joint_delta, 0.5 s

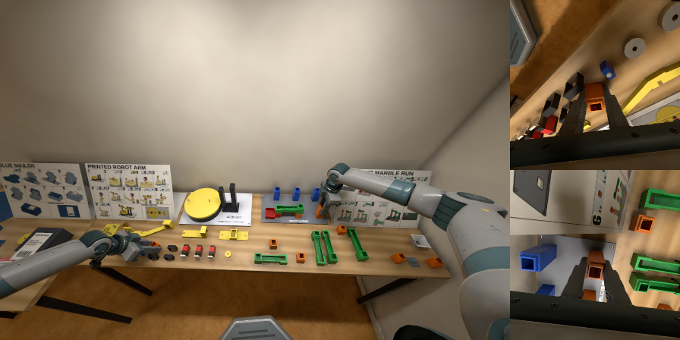R joints 58 49 -81 85 70 -72 -48, 606 -376 70, 0 0 -100, -100 10 0, 31. L joints 25 70 -64 101 66 -34 -10, 488 429 22, 32 -28 -91, 65 76 0, 31. Torso joints 884. Base. Camera 137 -4 814, 72 -5 -69, -6 -100 0

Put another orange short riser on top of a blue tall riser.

R500500500500500500501514 L521535519569496453548469 B500500500
